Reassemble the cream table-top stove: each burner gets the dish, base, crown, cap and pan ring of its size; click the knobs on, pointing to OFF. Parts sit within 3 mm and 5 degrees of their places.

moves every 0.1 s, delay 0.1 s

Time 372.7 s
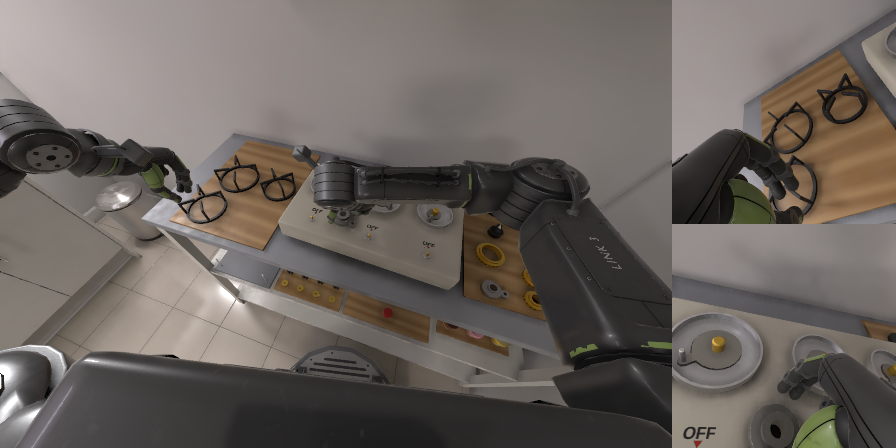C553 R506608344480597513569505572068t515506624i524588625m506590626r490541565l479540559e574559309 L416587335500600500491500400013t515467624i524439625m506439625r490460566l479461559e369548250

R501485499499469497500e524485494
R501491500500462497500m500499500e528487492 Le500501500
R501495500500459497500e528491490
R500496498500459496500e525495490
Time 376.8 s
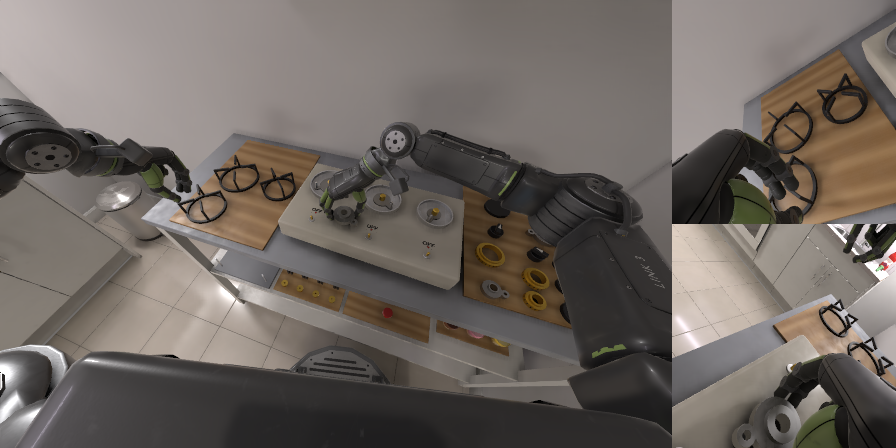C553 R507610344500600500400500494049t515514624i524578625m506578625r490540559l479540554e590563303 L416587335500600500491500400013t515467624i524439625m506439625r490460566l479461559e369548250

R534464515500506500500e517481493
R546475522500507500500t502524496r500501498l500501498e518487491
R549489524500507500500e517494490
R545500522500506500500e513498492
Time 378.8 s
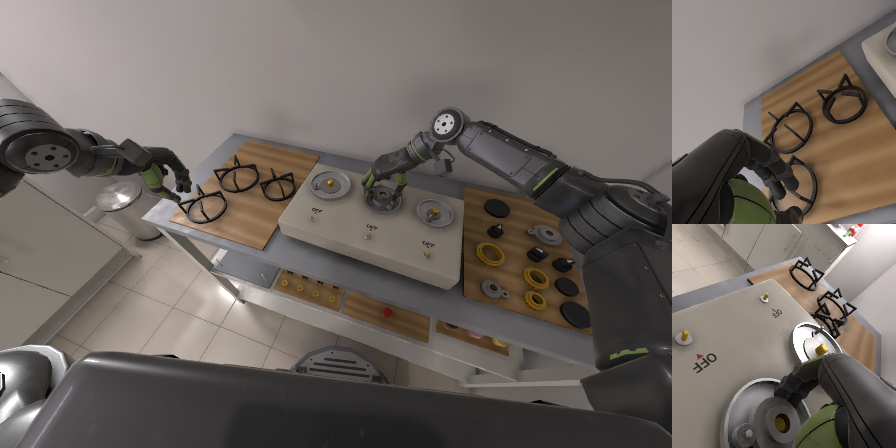C553 R533611359500600499401500513049t515514624i524578625m506578625r490543555l478542551e599563298 L416587335500600500491500400013t515467624i524439625m506439625r490460566l479461559e369548249

hold
hold
R501498499t502519497i498490498m500492498
Rt501506500i499497500m500497500
Rt500499500i500501500m500501500
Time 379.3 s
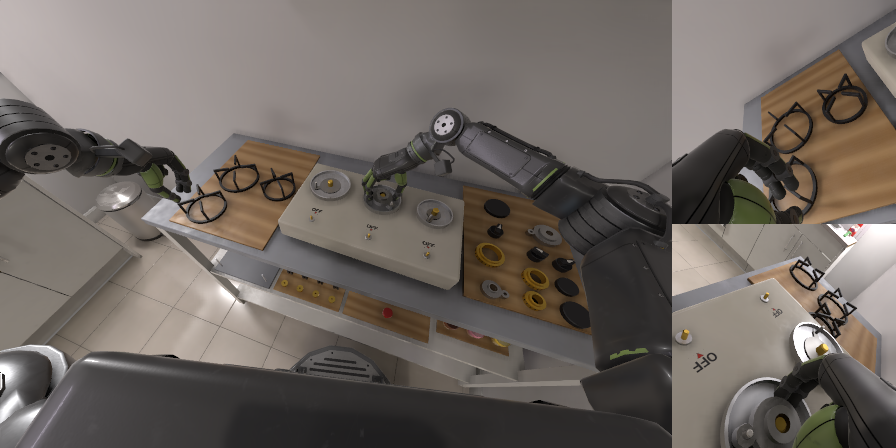C553 R533611359500600499401500513049t515514624i524578625m506578625r490543555l478542551e599563298 L416587335500600500491500400013t515467624i524439625m506439625r490460566l479461559e369548249

R501498499t500497500i501503500m500503500
Rt500496500i500505500m500505500
Rt500494500i500508500m500508500r500498504l501498502
Rt499496500i499505500m500505500l501498505
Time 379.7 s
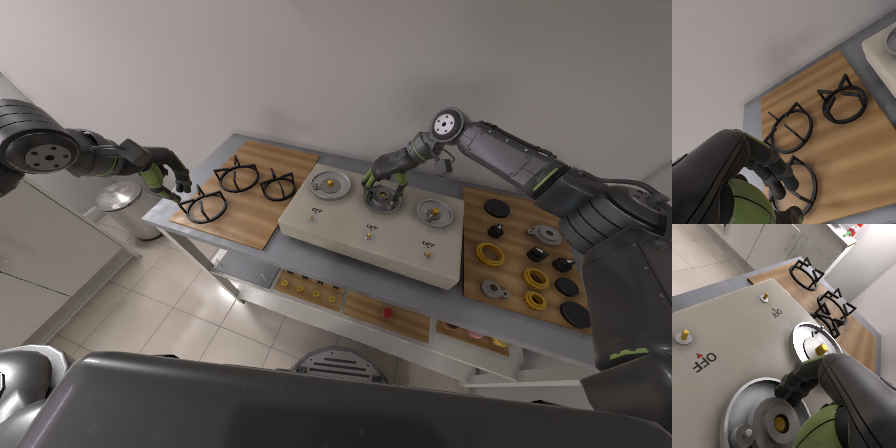C553 R533611359500600499401500513056t516510625i525581626m506581625r490543555l478542551e599563298 L416587335500600500491500400013t515467624i524439625m506439625r490460566l479461559e369548250

R500497499t499499500r500498507l500499504
R501489499r500500504l500499503
R503479497500499500500t500505500i500496500m500496500r500499506l500499505
R508469493500496500500t500503500i500499500m500498500
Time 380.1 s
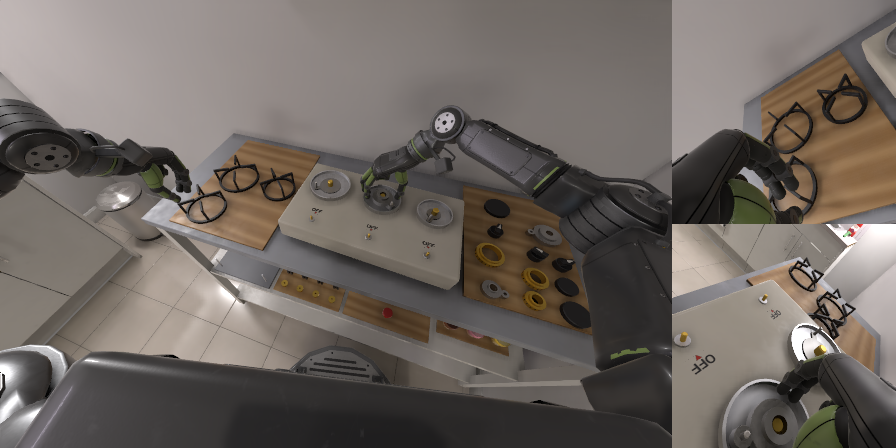C553 R533609359500600499401500513064t515507625i524586626m506586625r490541562l478540556e599562298 L416587335500600500491500400013t515467624i524439625m506439625r490460566l479461559e369548249

R516465487500492500500t500500499i500499500e510484495
R530475477500487500500t500504500i500498500m500497500e518488489
R540490469500483500500t500501500i500499500m500499500e525495481
R543499466500482500500t500506500i500497500m500497500l501500499
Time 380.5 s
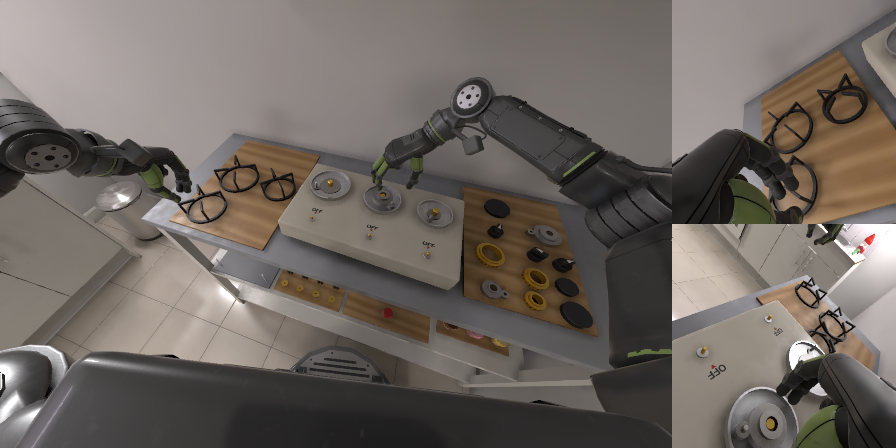C553 R540597354500600499400500501059t515510624i524584626m506583625r490540566l478539560e605556295 L416587335500600500491500400013t515467624i524439625m506439625r490460566l479461559e369548249

R538502470500484500500t500501500i500499500m499500500l501500500
R527503479499489500500t500499500m499500500
R516502487499493500500t500498500m500501500
R507500494
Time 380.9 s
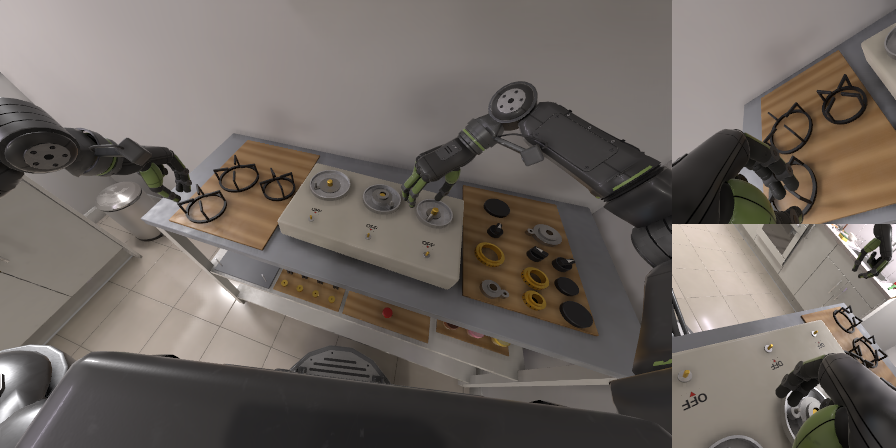C553 R555597343500600500402500479054t515513624i524582626m506581625r490540566l479539560e613557287 L416587335500600500491500400013t515467624i524439625m506439625r490460566l479461559e368548250

hold
hold
hold
B500501498
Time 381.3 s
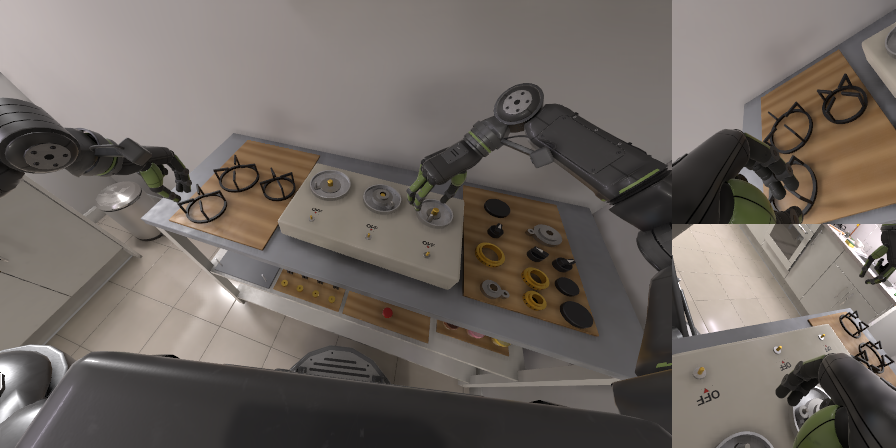C553 R557597341500600499403500477055t515512624i524582626m506582625r490540566l479539560e614557286 L416587335500600500491500400013t515467624i524439625m506439625r490460566l479461559e368548250

B501506486
B501514468
B502521452
B503524445
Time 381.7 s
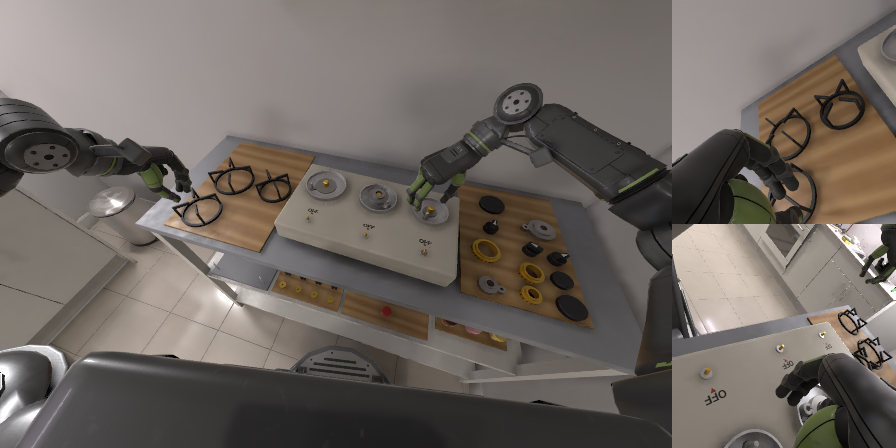C553 R557597341500600499403500477055t515512624i524582626m506582625r490540566l479539560e613557286 L415586335499600500491500400013t515467624i524439625m506439625r490460566l479461559e367548250

R497499499 B503523448
B502518459
B501510477
hold
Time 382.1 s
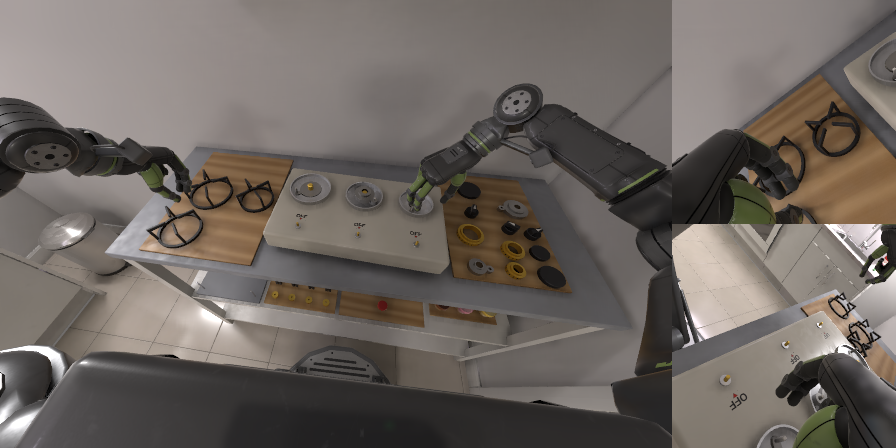C553 R557597341500600499403500477055t515512624i524582626m506582625r490540566l479539560e615557286 L416587335500600500491500400013t515467624i524439625m506439625r490460566l479461559e370548250

hold
hold
hold
hold
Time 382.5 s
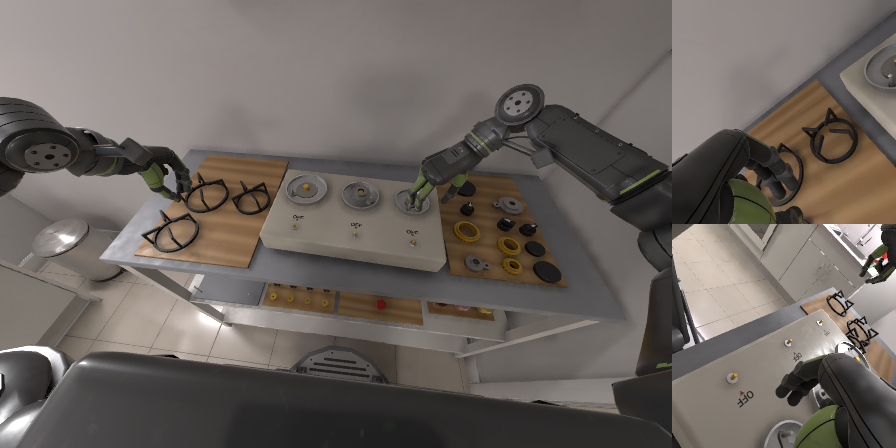C553 R557598341500600499403500477055t515512624i524582626m506582625r490540566l479539560e614557286 L416586335499600500491500400013t515467624i524439625m506439625r490460566l479461559e368548250

hold
hold
hold
R502499498
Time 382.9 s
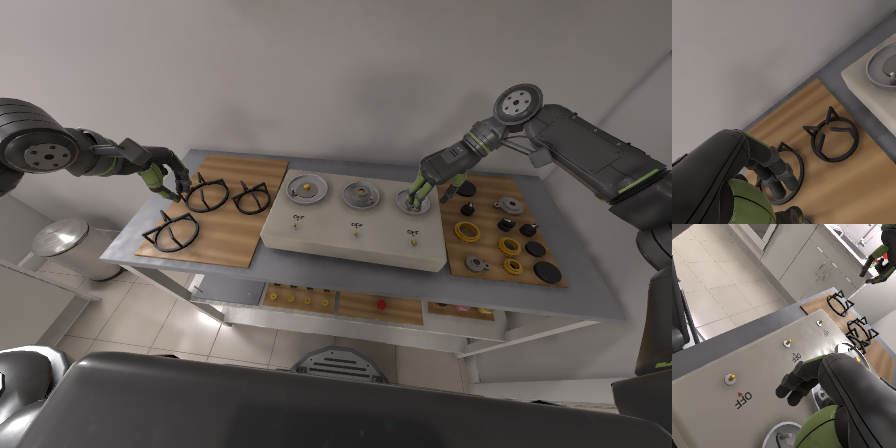C553 R557597341500600499403500477055t515512624i524582626m506582625r490540566l479539560e614557286 L416587335500600500491500400013t515467624i524439625m506439625r490460566l479461559e369548250

R506499495500498500500
R512500490500495500500
R522502482500491500500
R532504475500488500500
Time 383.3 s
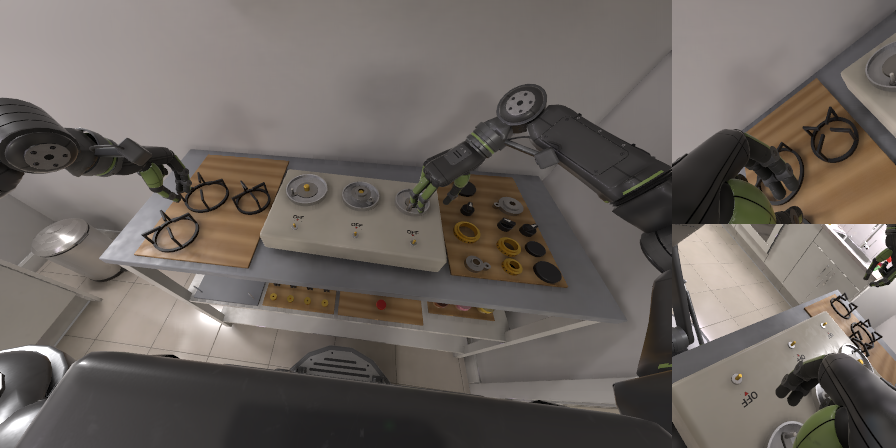C553 R559598339500600499404500473055t515512624i524582626m506582625r490540566l479539560e615557285 L416587335500600500491500400013t515467624i524439625m506439625r490460566l479461559e368548250

R539507470501485500500
R542510467501483500500
R541515468500483500500e516501474
R540519469499483500500e513501477
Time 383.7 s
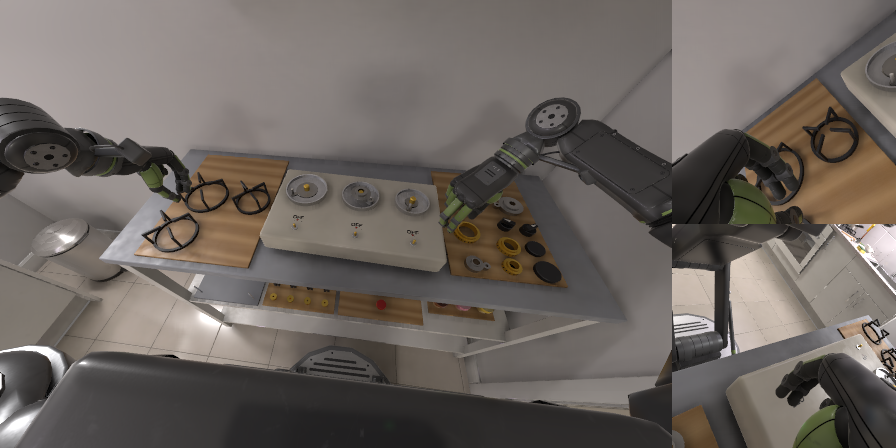C553 R574601328500600500411500454055t515512624i524582626m506582625r490540566l479539560e623559275 L416587335500600500491500400013t515467624i524439625m506439625r490460566l479461559e368548250

R535522472499484500500e510502481
R530523476500486500500
R521518483500490500500
R513511490500494500500
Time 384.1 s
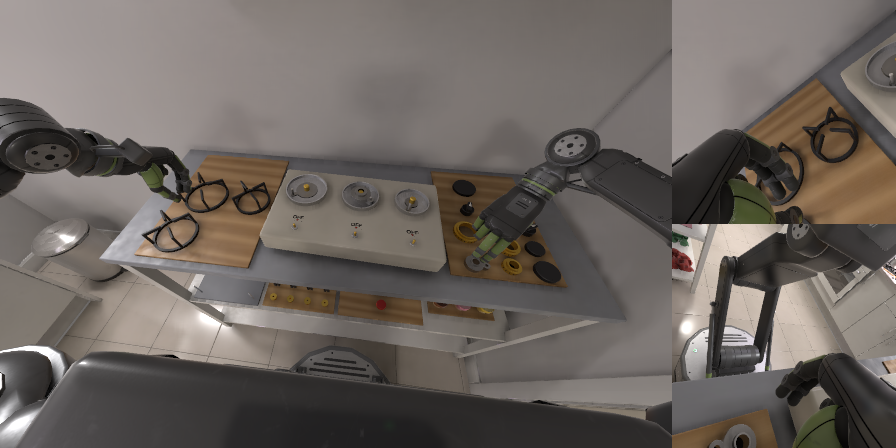C553 R590610316500600500425500434055t515512624i524582626m506582625r490540566l479539560e628560265 L416587335500600500491500400013t515467624i524439625m506439625r490460566l479461559e368548250

R506505495500497500500
hold
hold
hold
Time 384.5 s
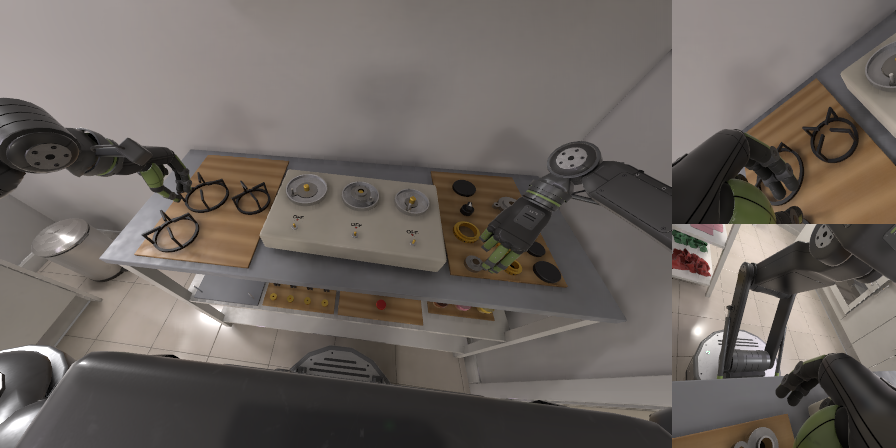C553 R593614314500600500429500430055t515512624i524582626m506582625r490540566l479539560e629560263 L416587335500600500491500400013t515467624i524439625m506439625r490460566l479461559e368548250

R497508505
R494518511
R494522511
R496521508
